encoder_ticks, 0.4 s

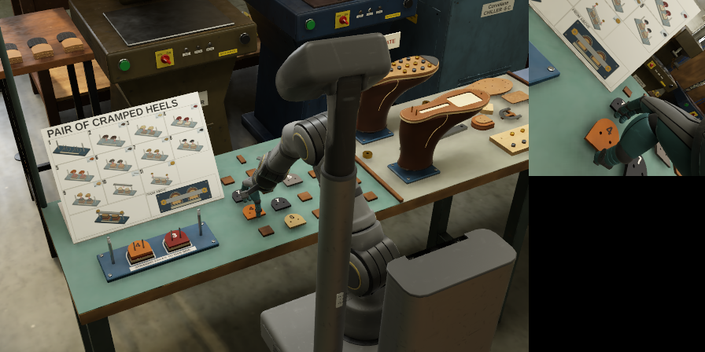R joints -13 30 -12 110 46 5 -40, 550 32 30, 0 0 -100, 100 1 0, 60, tips 13 4 105, 18 76 106, 3 76 105. Torso joints 523. Base. Camera -726 586 1133, 74 -34 -59, -43 -90 -2
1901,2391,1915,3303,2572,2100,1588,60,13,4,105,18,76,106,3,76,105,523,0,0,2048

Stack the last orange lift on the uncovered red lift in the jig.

1951,2409,1972,3302,2576,2071,1567,60,13,3,105,18,75,106,3,75,106,523,0,0,2048
